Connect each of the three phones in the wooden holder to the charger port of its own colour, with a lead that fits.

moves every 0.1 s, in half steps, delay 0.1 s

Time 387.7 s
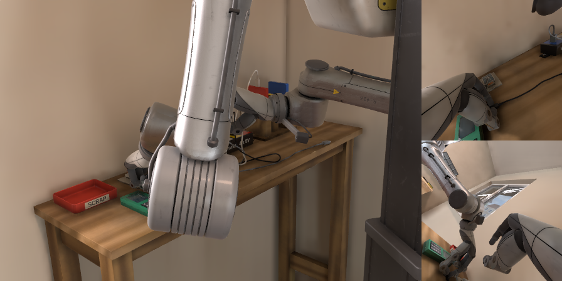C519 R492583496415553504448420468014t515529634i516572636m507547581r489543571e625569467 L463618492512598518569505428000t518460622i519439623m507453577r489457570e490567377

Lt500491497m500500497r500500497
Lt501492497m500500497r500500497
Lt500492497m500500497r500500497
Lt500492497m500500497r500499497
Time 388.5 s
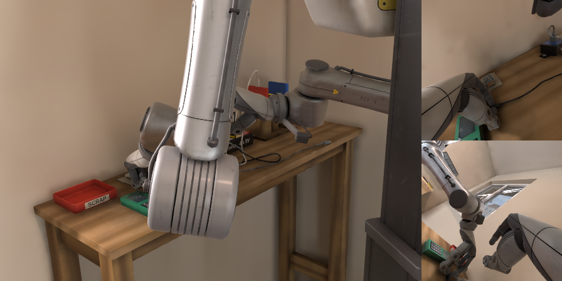C519 R492583496415553504448420468014t515529634i516572636m507547581r489543571e625569467 L463618491512598518569505428000t518459622i520439623m507453570r489455563e490567377

L502494500t501492497m500499498r500499498
L502492498
L502482498
L502466498
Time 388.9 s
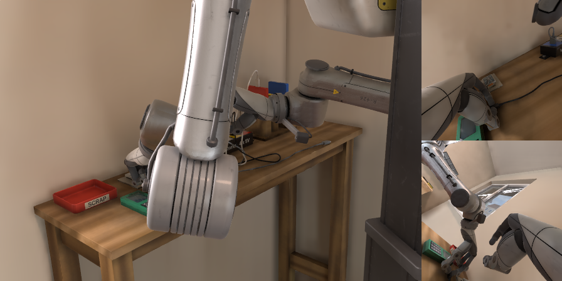C519 R492583496415553504448420468014t515529634i516572636m507547581r489543571e625569467 L463616491512598518569505428000t518459622i520439623m507452568r489454560e490567377

R496500492 L502450494502502494500e474490491
R487504480 L500444488506502486500e465482477
R471508467 L501450480511500478500
R459510455 L503462474515502472500
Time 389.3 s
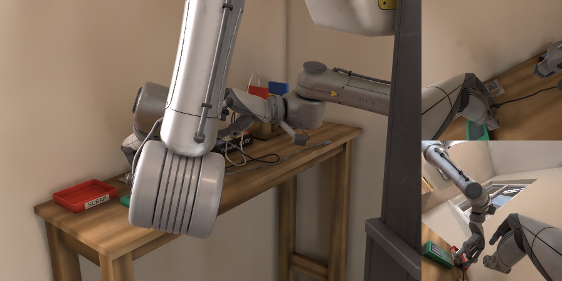C519 R489584493415553503448420468014t515529634i516572636m507547581r489543571e624569466 L463606490518596521569503428000t518459622i520439623m507452568r489454560e486564375

R454510450 L503472472515502468500
R456510451500500500500 L503474474515502468500
R463510459 L503476474517502469500
R473506467 L503476472517502469500
